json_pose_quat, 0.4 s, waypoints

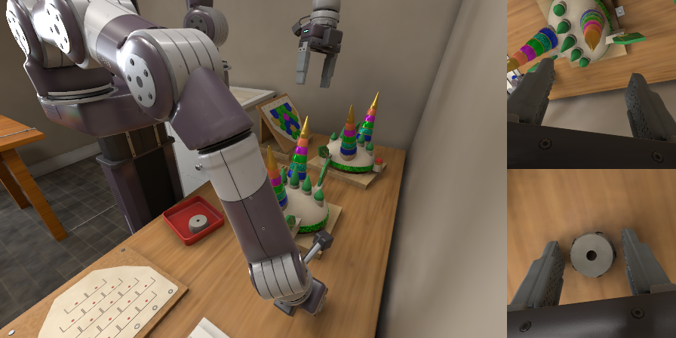R 530 -114 781, 5 48 -88, 100 -9 1, 57. L 385 225 1128, 0 -26 -97, 53 82 -22, 70. Base. Camera 606 -400 1251, -48 71 -51, 84 54 -3
{"right": {"position": [0.530, -0.114, 0.781], "rotation": [0.165, -0.715, -0.653, -0.185], "gripper": 0.057}, "left": {"position": [0.385, 0.225, 1.128], "rotation": [0.038, 0.276, 0.952, -0.126], "gripper": 0.070}, "base": [0.000, 0.000, 0.000]}

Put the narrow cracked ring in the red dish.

{"right": {"rotation": [0.164, -0.716, -0.653, -0.185], "gripper": 0.032}}
